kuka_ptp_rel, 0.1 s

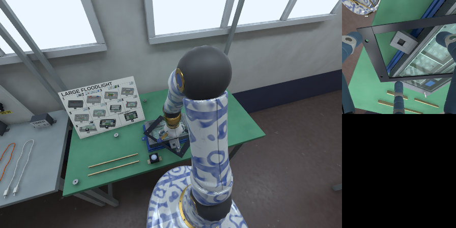R joints -4 20 -2 135 -6 25 7, 382 -1 923, 1 -6 -100, 100 1 1, 120, tips 0 -68 147, 59 34 147, -59 34 147. Torso joints 586. Base. Camera 13 129 1605, 61 -19 -77, -29 -96 0

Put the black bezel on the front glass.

PTP_REL {A1 0.34, A2 -0.04, A3 0.06, A4 0.11, A5 -0.04, A6 -0.10, A7 -0.49}
GRIP(118.5)
SET_thumb({thumb_x 0.0, thumb_y 3.4, thumb_z -0.2})
SET_index({index_x -2.6, index_y -1.5, index_z 0.0})
SET_middle({middle_x 2.6, middle_y -1.0, middle_z 0.0})
